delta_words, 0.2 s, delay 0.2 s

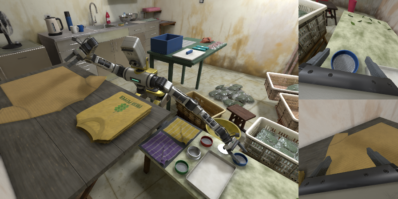R -544 362 978, -75 46 -48, -54 -1 84, 110. L 626 939 666, 60 49 -63, -72 0 -69, 110. Base. Camera 1003, -1 56 83, 100 2 0

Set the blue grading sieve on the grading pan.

R right 0 L down 34 away 5 B500500500
